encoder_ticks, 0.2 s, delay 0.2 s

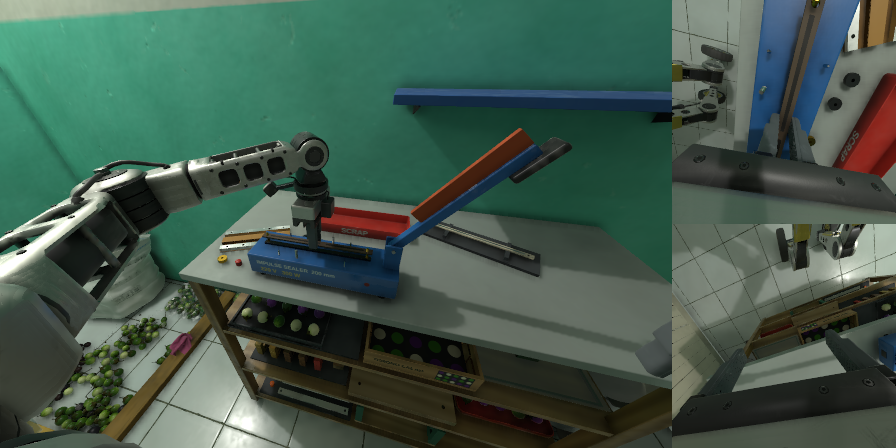R joints 129 66 -103 126 -64 99 -120, 319 -250 220, 0 0 -100, 0 100 0, 110. L joints 85 46 -79 90 86 -97 -38, 491 239 99, 0 0 -100, 99 13 0, 15. Torso joints 385. Base. Camera 122 34 427, 77 32 -56, 38 -93 0
3513,2799,880,3476,1318,3180,681,110,3011,2571,1152,3076,3029,941,1610,15,385,0,0,2048

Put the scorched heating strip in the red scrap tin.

3513,2798,880,3476,1318,3180,681,110,3037,2591,1172,3006,3036,905,1569,0,385,0,0,2048
